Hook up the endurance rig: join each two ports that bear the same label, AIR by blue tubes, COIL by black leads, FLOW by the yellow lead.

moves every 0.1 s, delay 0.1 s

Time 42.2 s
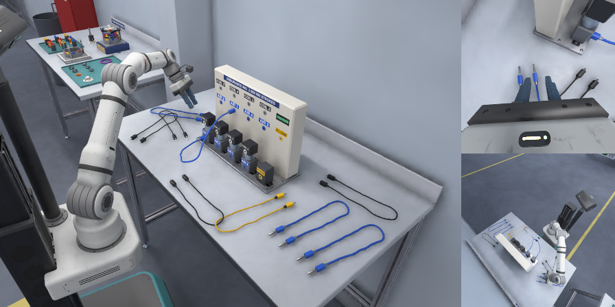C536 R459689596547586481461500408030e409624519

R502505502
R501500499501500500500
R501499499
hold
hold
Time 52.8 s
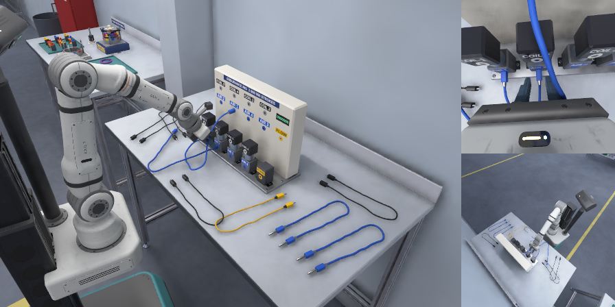C536 R478690527540585534565501424030e395591452

R459490532500486501500
R454495543500483501500
R451496547499481501500
R449496549499481501500
R450497547499481501500
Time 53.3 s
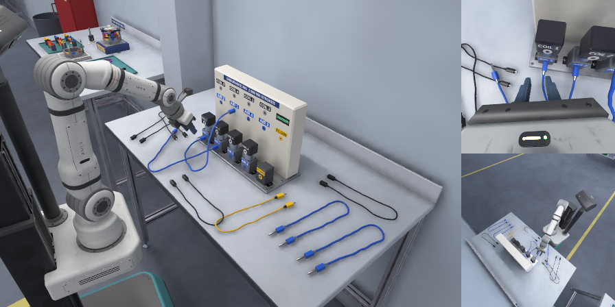C536 R458686543530586542581500441030e393591452

R457501541500483501500
R465506532500485501500
R478512520500488501500
R489516509500491501500
R497512503
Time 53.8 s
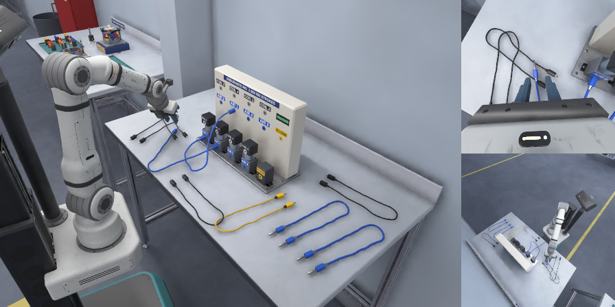C536 R438687561517587547594500466030e395591459

R499506502500498500500
hold
hold
R501500500
hold
R501502501
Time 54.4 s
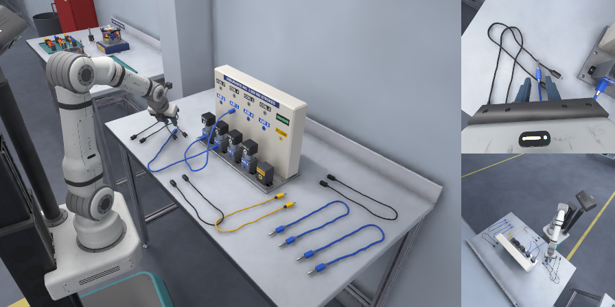C536 R437691563515587548595500470030e396592461

R502509504500501500500
R505517507500502500500
R506520509500502500500
R505518508500502500500
R503514505
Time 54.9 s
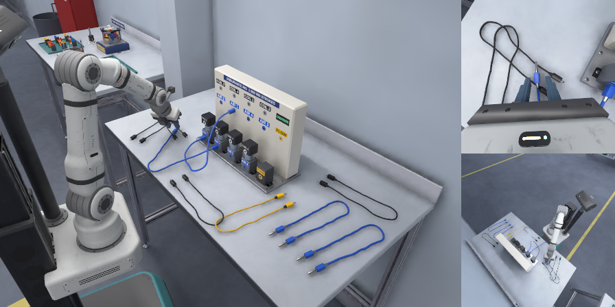C536 R440698566516587547594500467030e399593468

R502512503
R501511502
R500510502500500500470
R498506502
R497502502
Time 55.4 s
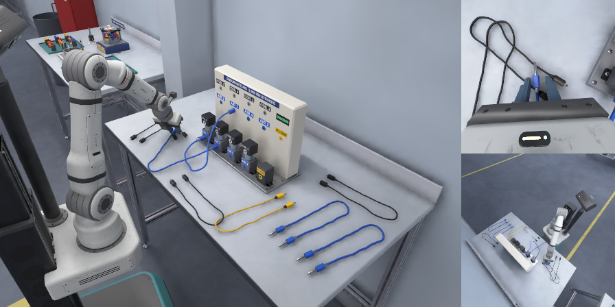C536 R440704567516587547594500467030e401595473

R497500501
hold
hold
hold
hold
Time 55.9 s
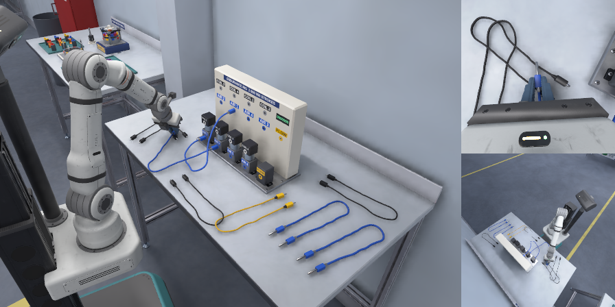C536 R439704568516587547594500467013e401595473

hold
R500490500500502500500
R502479499500503500500
R507467497500506500500
R513461495500509500500
R523458492500513500500
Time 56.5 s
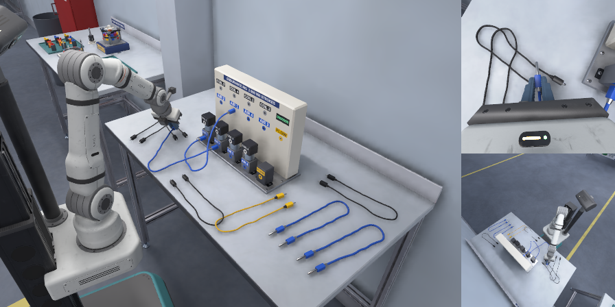C536 R440696567518587547593500463013e399593468

R531460488500516499500
R537462486500517499500
R538463486501517499500
R539466485501517499500
R539469485500516499500
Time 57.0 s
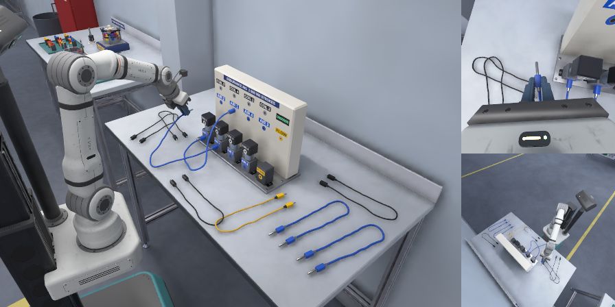C536 R456675561530586541579501439013e397592460

R539475485500514499500
R538483486500512499500
R532492488500509500500
R525497491500505500500
R517500495
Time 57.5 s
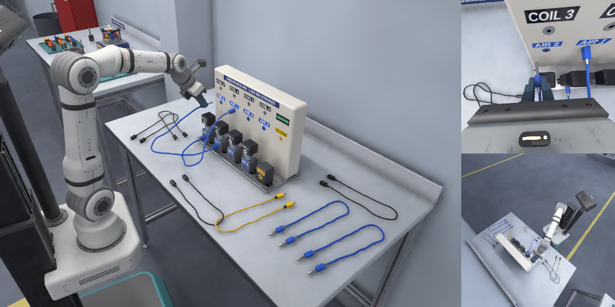C536 R477664553540586532562501422013e400592461

R509501498500501499500
R504501500
R502500501
hold
hold
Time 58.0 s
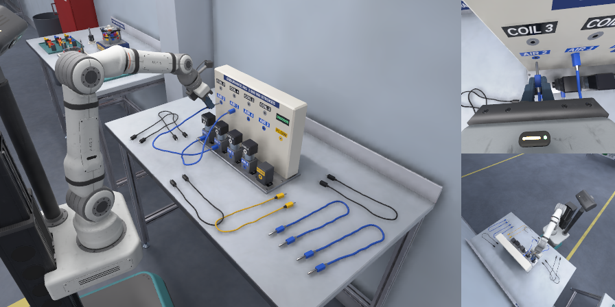C536 R481665553541585532561500421013e401592462

hold
R501499502
R504499504
R507499506
R510500507
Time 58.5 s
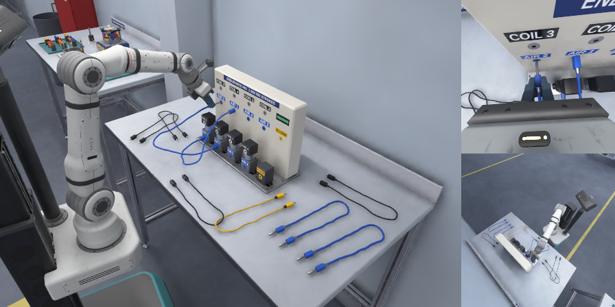C536 R482664554541585532561500421013e402593463

R510500508
R510500508
R510500508
R513500510
R512500509
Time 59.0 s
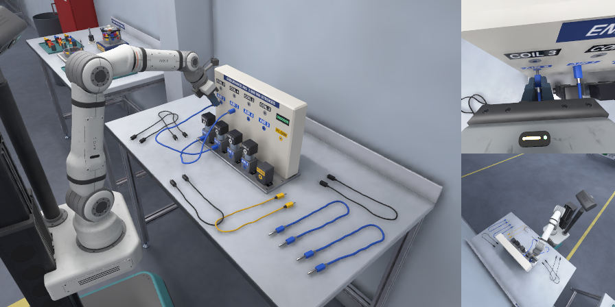C536 R486664557540586531561500421013e406594468

R514500511
R517500513
R519500514
R518500514
R514500511
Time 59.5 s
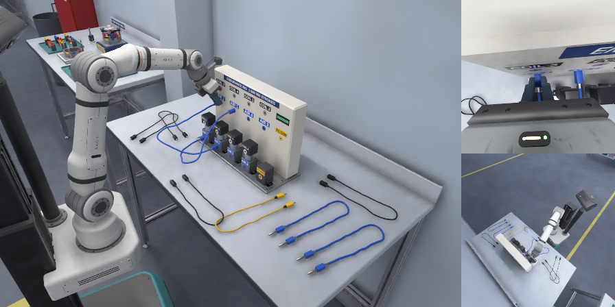C536 R488664559539587530561500421013e408595470

hold
R512499509
R507499506
R502499502
R500499500
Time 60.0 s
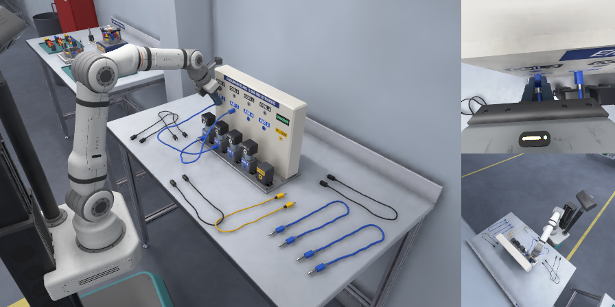C536 R488664559539587530561500421013e409595470

R499499499
hold
hold
R499499499501500499516
hold
hold
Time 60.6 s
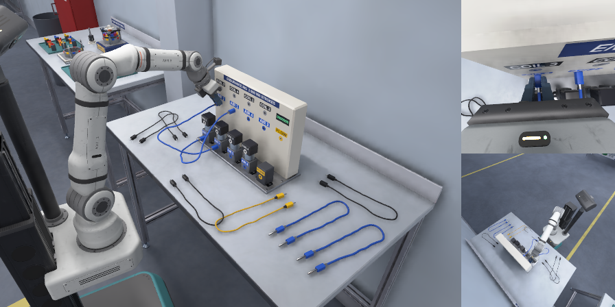C536 R488665559540586532561500421016e407595469

R500499500500500500500
hold
hold
R499498499
R495491496500499500500
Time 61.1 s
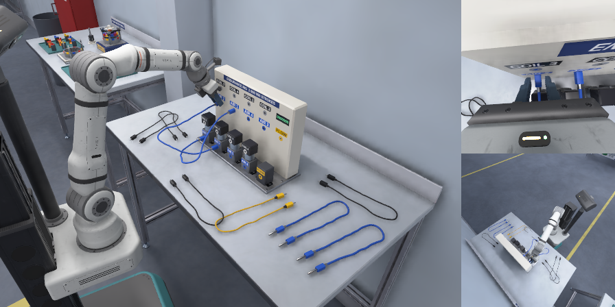C536 R488664559540586532561500421029e407595469

R491483493500497500500
R487477488500495500500
R485477483500492500500
R486488476500488500500
R488503471500483500500
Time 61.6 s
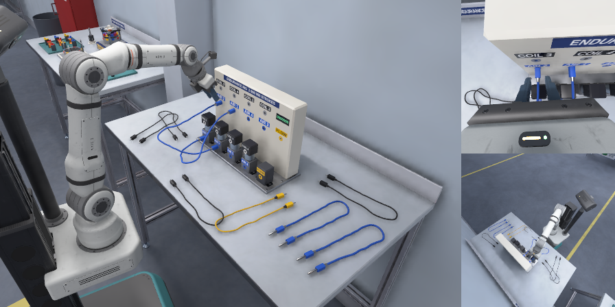C536 R482655553538586535569500427029e400592459

R488515463500478501500
R486519457500474501500
R484521452500471500500
R484523450499470500500
R484525450499469500500
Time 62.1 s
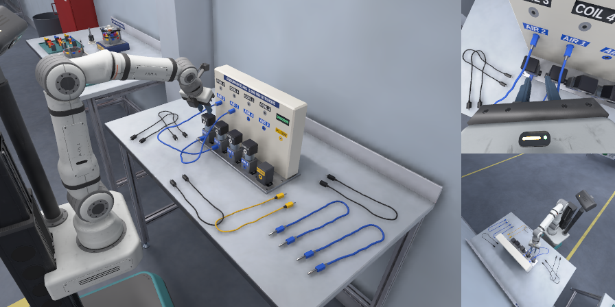C536 R475664531519586548593501463029e391591448

R484525450499469500500
R483527451499469500500
R483528451499469500500
R483530451499469500500
R484530452499470500500
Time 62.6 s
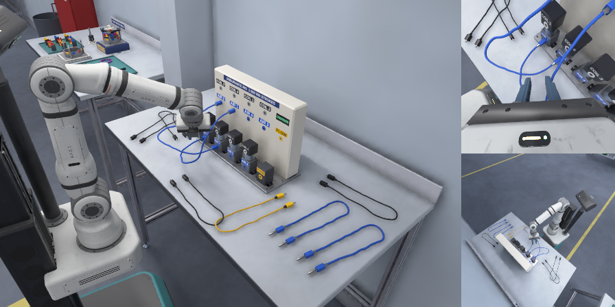C536 R468676508494586551599500511029e390591447

R486528458498473500500
R489524465498478500500
R491518475499483500500
R494513483499489500500
R497508492499494500500
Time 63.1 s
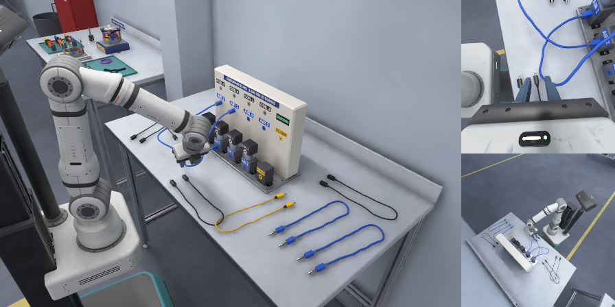C536 R461689487473586543585499553029e398591448

R498504499
hold
hold
hold
hold
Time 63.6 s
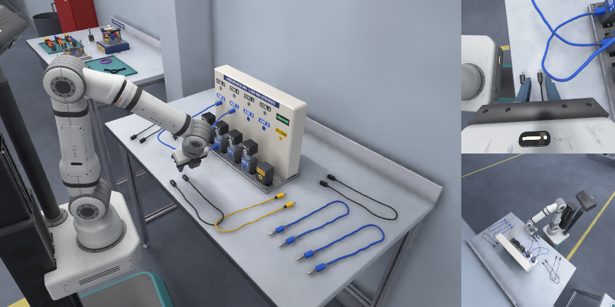C536 R460691486472586542583500556029e398591448

R500502500
R500511502500499500500
R499520505
R499524506499498500500
R498522505
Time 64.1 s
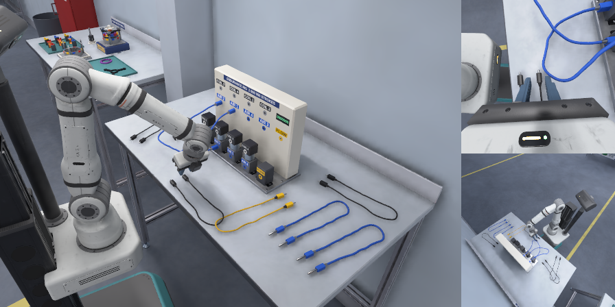C536 R460698488471587541582500557029e403592449

R498518504500499500500
R499513503
R499511502
R499510501
R499507501
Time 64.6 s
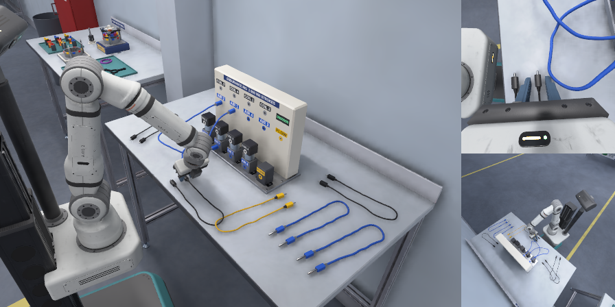C536 R459705489471587540581500558029e408592451

hold
R500502500500500500472
hold
hold
R499502500
